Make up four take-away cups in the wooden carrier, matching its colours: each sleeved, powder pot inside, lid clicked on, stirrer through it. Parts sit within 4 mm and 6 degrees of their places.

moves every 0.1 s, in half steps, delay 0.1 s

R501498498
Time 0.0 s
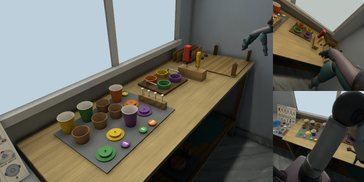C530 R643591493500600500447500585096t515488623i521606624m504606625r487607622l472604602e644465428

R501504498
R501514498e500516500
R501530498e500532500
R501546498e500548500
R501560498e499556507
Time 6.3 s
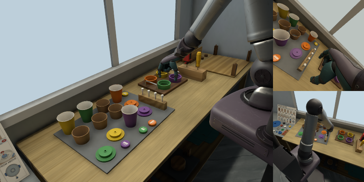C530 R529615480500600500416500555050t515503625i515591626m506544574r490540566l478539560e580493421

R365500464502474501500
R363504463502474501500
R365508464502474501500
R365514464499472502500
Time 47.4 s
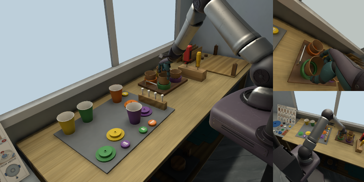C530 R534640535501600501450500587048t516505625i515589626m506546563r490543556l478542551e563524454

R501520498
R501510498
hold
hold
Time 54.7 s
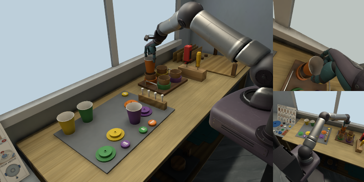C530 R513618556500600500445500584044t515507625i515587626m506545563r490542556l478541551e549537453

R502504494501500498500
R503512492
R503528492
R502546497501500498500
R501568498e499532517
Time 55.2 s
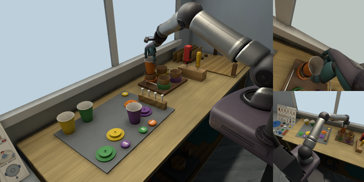C530 R513621555501600501445500584044t515507625i515587626m506545563r490542556l478541551e549537452

R503580500e501538521
R504578498e502538520
R504562498e499536517
R502538497e500524510
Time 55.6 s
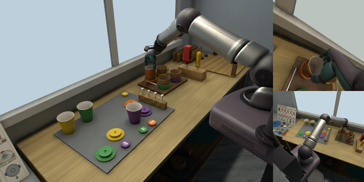C530 R514634555501600501445500583044t515507625i515587626m506545563r490542556l478541551e548543455

R503516500e501514506
Re500506503
hold
hold
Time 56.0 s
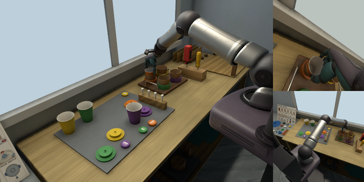C530 R514638555501600501445500584044t515507625i515587626m506545563r490542556l478541551e548545456

Rt501507500i501493500r500501500
R501500498t500502500i500498500
Rt500499500i500501500r500499500
Rt500497500i500503500r500499500
Rt500495500i500505500
R501494498t500490500i500510500m500499505r500500503l500500503
R501472496t500492500i500508500m500500506r500499504l500499503
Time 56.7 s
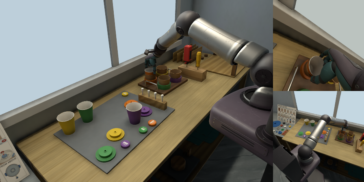C530 R513638555501600501445500584049t515503625i515590626m506545563r490542556l478541551e548545456

R500450487m500500506r500499508l501498506
R492436455500496500500m500500506l500499504
R482438419500492500500m500499505l500500503
R473452389499486502500r500500502l500500502e500408436
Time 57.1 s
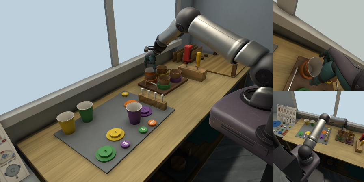C530 R513632553501600501445500583061t515495625i515598626m506544570r490540564l479540557e548540453

R470468374500486500500e505410435
R469484368498484499500m500500501r500500501
R468490367498484499500l501500501
R468496367497484500500
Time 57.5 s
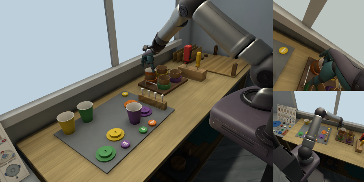C530 R508625533501600502438499579060t515495625i515598626m506543574r490540565l478540558e548524442

R468498367497484500500
R469498368498484499500
R469498368500484500500e524452457
R469500368500484500500e526456464
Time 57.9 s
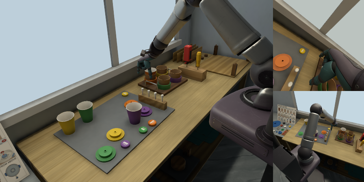C530 R502625510501600501431500572060t515495625i515598626m506543574r490540566l479540559e551514432

R469502368499484502500e526462470
R469502368497484500500e522468472
R469504368497484500500
R469506368498484499500
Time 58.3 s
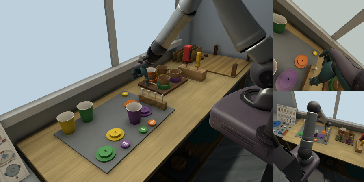C530 R496625488500600501425500566060t515495625i515598626m506543574r490540566l479540559e556507427

R470510367498484499500
R469516368500486500500e513494506
R473522376499486502500e508504516
R479530401499488502500e499516527
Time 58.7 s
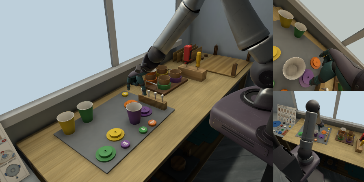C530 R490627465501600500419500559060t515495625i515598626m506543574r490540566l479540559e559504425

R485534429e492522532
R493526461e492520527
R498514483500498500500
hold
